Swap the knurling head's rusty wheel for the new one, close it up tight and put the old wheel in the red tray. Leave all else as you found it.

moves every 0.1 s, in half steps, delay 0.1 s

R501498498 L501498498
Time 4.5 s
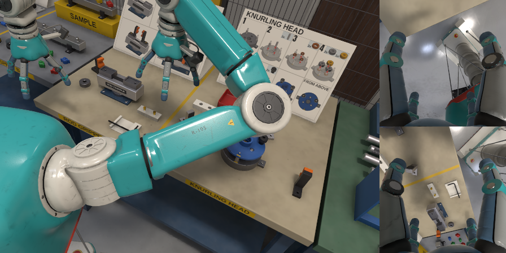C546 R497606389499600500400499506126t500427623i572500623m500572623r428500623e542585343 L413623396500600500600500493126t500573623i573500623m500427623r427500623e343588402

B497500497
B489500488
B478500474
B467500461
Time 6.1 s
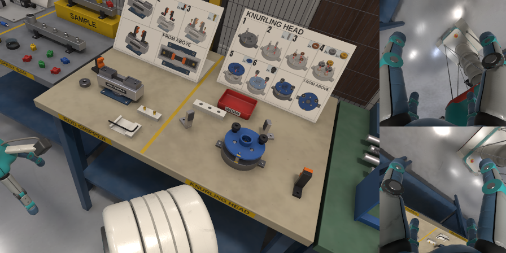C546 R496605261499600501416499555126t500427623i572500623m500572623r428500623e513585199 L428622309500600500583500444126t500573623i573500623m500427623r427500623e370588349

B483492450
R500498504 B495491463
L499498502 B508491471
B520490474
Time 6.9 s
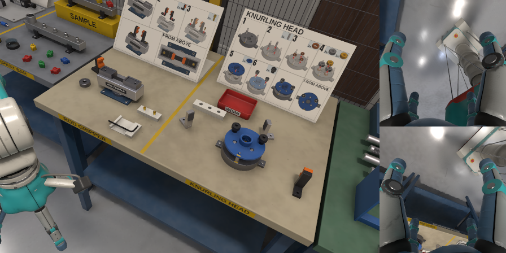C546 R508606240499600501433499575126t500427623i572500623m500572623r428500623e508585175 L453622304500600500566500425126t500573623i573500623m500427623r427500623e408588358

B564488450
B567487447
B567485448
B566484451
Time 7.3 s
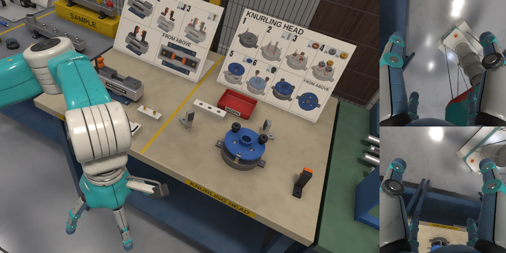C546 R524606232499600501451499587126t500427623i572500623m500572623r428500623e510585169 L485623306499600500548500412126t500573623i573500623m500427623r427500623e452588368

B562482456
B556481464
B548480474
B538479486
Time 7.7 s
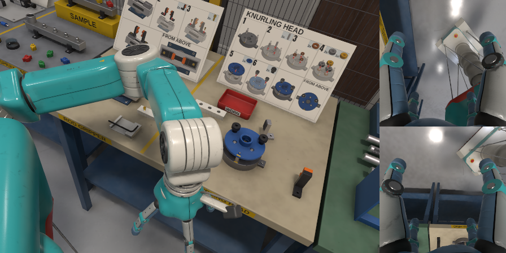C546 R538606223499600501469499595126t500427623i572500623m500572623r428500623e511585164 L513623303499600500531500405126t500573623i573500623m500427623r427500623e490588370

B527479497
R494494499 B515478510
B510477525
R497496503 L495496502 B517478535
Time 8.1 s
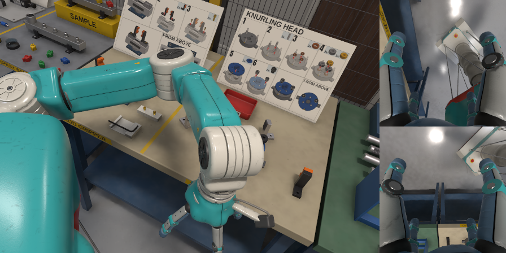C546 R542605223500600501471499596126t500427623i572500623m500572623r428500623e514585164 L519622303500600500529500404126t500573623i573500623m500427623r427500623e500588370

B530479552
B542481572
B551482585
R500498500 L498496499 B556485593
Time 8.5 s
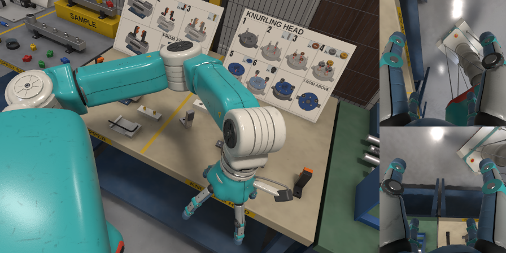C546 R565606241500600501460499592126t500427623i572500623m500572623r428500623e544586179 L533623318499600500539500408126t500573623i573500623m500427623r427500623e506588383

L497496501 B557489593
B556492591
R497496501 B551495585
B542497572
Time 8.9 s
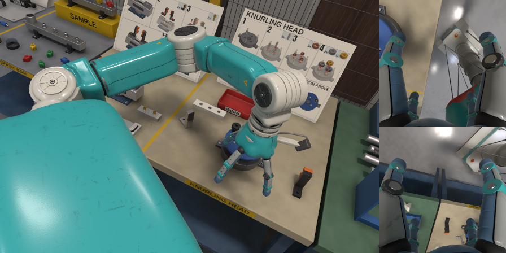C546 R593606273499600501443499582126t500427623i572500623m500572623r428500623e584586208 L547623342499600500556500417126t500573623i573500623m500427623r427500623e508588401

B530499554
R493494495 B517500533
hold
L496496494
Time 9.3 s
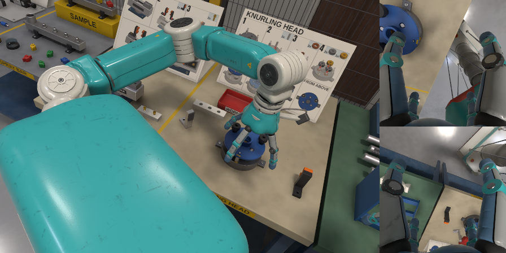C546 R602605288499600500436499577126t500427623i572500623m500572623r428500623e599585223 L549622353499600500564500423126t500573623i573500623m500427623r427500623e505588408

R498498495 L500498496
hold
hold
hold
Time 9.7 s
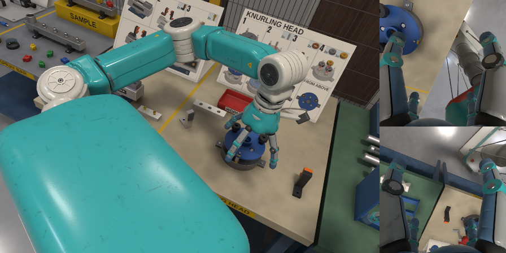C546 R602606288499600501435499576126t500427623i572500623m500572623r428500623e600585223 L549623353499600500564500423126t500573623i573500623m500427623r427500623e505588408

R491504520500520500500t500502500i498500500m500498500r502500500e505492513 L484502526500512500500t500497500i497500500m500503500r503500500e475488526 B500500500
R487512545500542500500t500511500i489500500m500489500r511500500e509482530 L470506559500526500500t500489500i489500500m500511500r511500500e451476553
R478516569500560500500t500512500i488500500m500488500r512500500e511472544 L456508590500538500500t500488500i488500500m500512500r512500500e429482572
R474518580500574500500t500510499i489500499m500489499r511500499e516476562 L446512603500548500500t500490500i489500500m500511500r511500500e413488578
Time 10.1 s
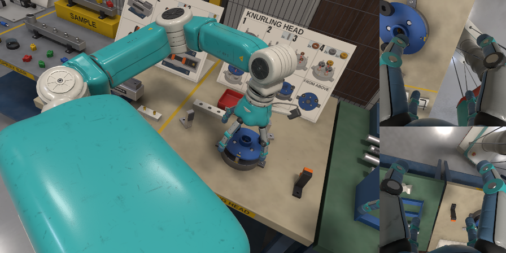C546 R600609297499600500459499591114t500436624i563500624m500563624r437500624e601582229 L544624365500600500549500413114t500564623i564500624m500436624r436500624e496585418

R473520586500580500500t500507499i490500499m500490499r510500499e522486575 L443514610500552500500t500493500i489500500m500511500r511500500e405502576
R474522589500582500500t500506500i489500500m500489500r511500500 L444514613500552500500t500494500i489500500m500511500r511500500e404518569
R473524591501584498500t500505500i488500500m500488500r512500500 L444512613500552500500t500495500i489500500m500511500r511500500
R472524588501584498500t500506500i488500500m500488500r512500500 L442512612502552501500t500495500i489500500m500511500r511500500
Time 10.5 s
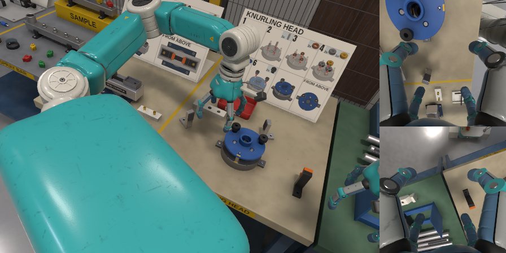C546 R594614317499600500519500598093t500445623i551500623m500551623r449500623e606580247 L532628389500600500512500401093t500555624i551500623m500449623r449500623e474588433

R472522588503584499500t500507500i488500500m500488500r512500500 L442512612502552501500t500493500i489500500m500511500r511500500
R472522588502584501500t500508500i488500500m500488500r512500500 L442514612500552500500t500492500i489500500m500511500r511500500
R474522589502584501500t500509500i488500500m500488500r512500500 L444514613500552500500t500491500i488500500m500512500r512500500
R474522589500584500500t500509500i488500500m500488500r512500500 L444512613502552501500t500491500i488500500m500512500r512500500
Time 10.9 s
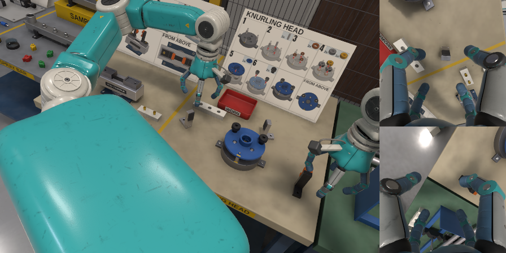C546 R588620336499600500574501567071t500453623i538500623m500538623r462500623e606580267 L519632415500600499474499404072t500547624i539500624m500461624r461500624e452593440

R472522588501584498500t500510500i488500500m500488500r512500500e480490585 L442512612502552501500t500491500i487500500m500513500r513500500
R472522588501584498500t500512500i493500500m500493500r507500500 L442512612502552501500t500488500i489500500m500511500r511500500
R471520590503584499500t500512500i495500500m500495500r505500500 L445512609502550501500t500487500i494500500m500506500r506500500
R471522590502584501500t500512500i496500500m500496500r504500500 L449510600502548501500t500487499i496500499m500504499r504500499
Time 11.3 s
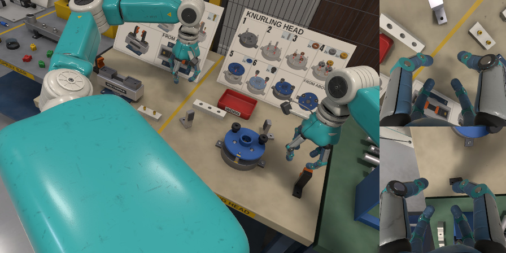C546 R582626356500600500599500510047t500467623i527500623m500527623r473500623e600579286 L507635439500600500440500420046t500533624i526500624m500474624r474500624e435595441

R474524589500584500500t500503499i492500498m500492498r508500498 L460508581502538501500t500495498i491500497m500509497r509500497
R473522586501584498500t500515494i475500488m500475488r525500488 L471504555500526500500t500485493i475500488m500525488r525500488
R474520585503580499500t500503499i496500499m500496499r504500499 L483500528500514500500t500497500i496500499m500504499r504500499
R475520576503574499500t500514495i485500492m500485492r515500492e447508571 Lt500488496i487500494m500513494r513500494
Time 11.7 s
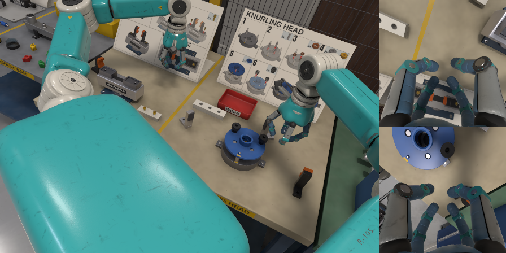C546 R576632376500600500586500450019t500479620i511500618m500511618r489500618e590581304 L501637453500600499424500435017t500520620i511500617m500489617r489500617e430596440

R481514559500558500500t500497504i513500506m500513506r487500506e452506555 Lt500504504i514500506m500486506r486500506e498492499
R486508542500540500500t500496503
R493502521503520499500 Li513500505m500487505r487500505
R498498505503506499500t500497501 Lt500503501
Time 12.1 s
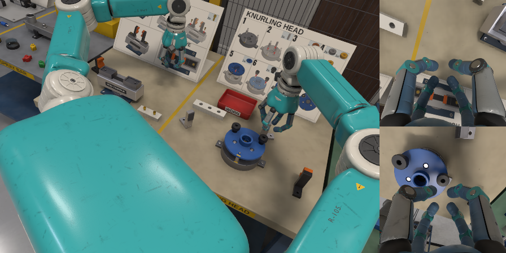C546 R573635386500600500566500425033t500476623i523500623m500523623r477500623e582582313 L501637453500600500424500435033t500523623i523500623m500477623r477500623e430595440

hold
R499496497i501500500m500501500r499500500
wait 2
R499494497 L499494497
R497492497 L499492497
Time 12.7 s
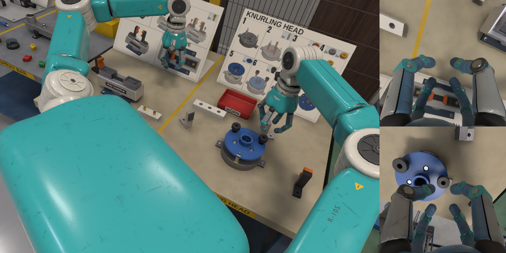C546 R573635386500600500566500425035t500476623i524500623m500524623r476500623e582582313 L501637452500600500424500435035t500524623i524500623m500476623r476500623e430595440

hold
hold
hold
R500516500
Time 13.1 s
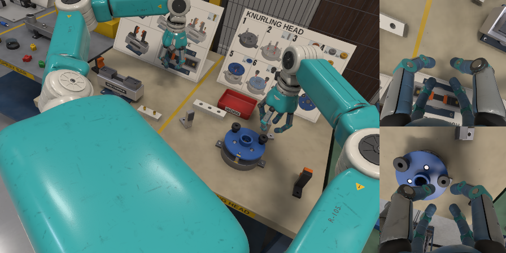C546 R573634386500600500566500425035t500476623i524500623m500524623r476500623e582582313 L501637452500600500424500435035t500524623i524500623m500476623r476500623e430595440

R501538503
R501550503498500499500
R499550502
R498544499
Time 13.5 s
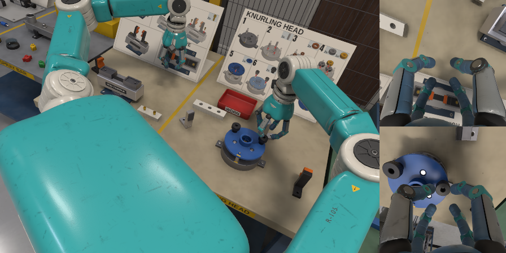C546 R573644386500600499566499425035t500476623i524500623m500524623r476500623e583588314 L501637452500600500424500435035t500524623i524500623m500476623r476500623e430595440

R498534499
R498518499
hold
hold
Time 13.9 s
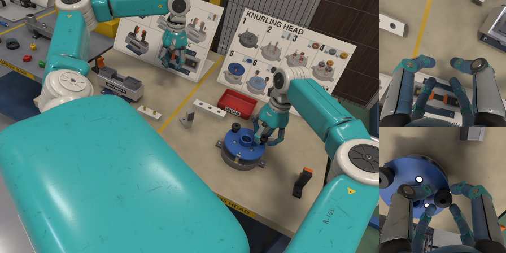C546 R573649386500600499566499425035t500476623i524500623m500524623r476500623e584590314 L501637452500600500424500435035t500524623i524500623m500476623r476500623e430595440

hold
Rt500506500i495500500m500495500r505500500
R501498498500498500500
R501496498500496500500t500506500i495500500m500495500r505500500
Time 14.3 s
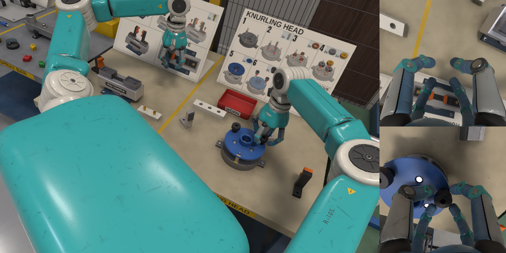C546 R573650386500600500567500425027t500480623i521500623m500521623r479500623e584591314 L501637452500600500424500435035t500524623i524500623m500476623r476500623e430595440

R498496499t500506500i494500500m500494500r506500500
R498496499500498500500t500501500i495500500m500494500r506500500
R498496499500490500500t500502499i499500499m500498499r502500499
R498496499500452500500t500511495i486500493m500486493r514500493e499500502
